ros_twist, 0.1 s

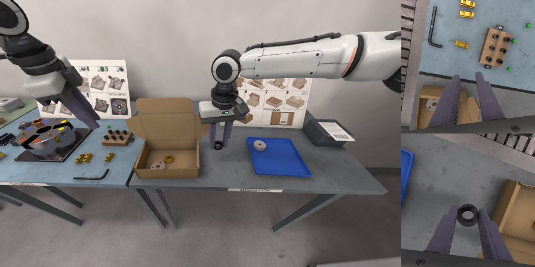R 468 -101 102, 0 -1 -100, -8 100 -1, 35. L 514 295 199, 17 -1 -99, 95 28 16, 26. Base. Head -5 43. Camera 153 -8 457, 73 -7 -68, -9 -100 0

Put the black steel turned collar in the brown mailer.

right_twist: {linear: {x: 0.036, y: 0.263, z: -0.004}, angular: {x: 0.01, y: 0.05, z: -0.40}}
right_gripper: {position: 0.018}
left_twist: {linear: {x: 0.000, y: 0.000, z: 0.000}, angular: {x: 0.00, y: 0.00, z: 0.00}}
left_gripper: {position: 0.026}
cmd_vel: {linear: {x: 0.000, y: 0.000}, angular: {z: 0.00}}
head: {pan: 0.00, tilt: 0.00}
